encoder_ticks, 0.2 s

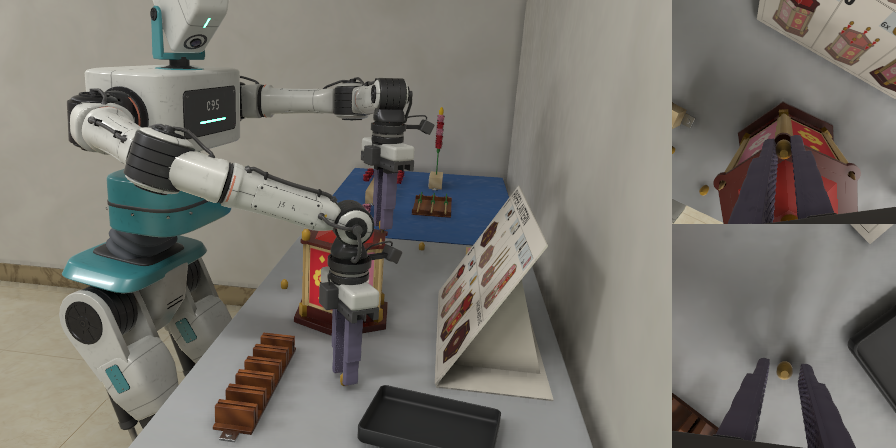R joints 87 36 -108 70 95 -71 -11, 560 -271 25, 0 0 -100, 70 -71 0, 32. L joints 92 13 -82 73 90 -98 -71, 520 45 198, 0 0 -100, 75 -67 0, 16. Torso joints 315. Base. Camera 869 -1168 559, -33 90 -28, 93 36 3
3039,2462,822,2842,3125,1240,1918,32,3097,2197,1110,2882,3069,928,1235,16,315,0,0,2048

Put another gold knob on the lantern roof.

3028,2457,823,2834,3120,1249,1916,32,3084,2200,1105,2885,3060,939,1234,0,315,0,0,2048
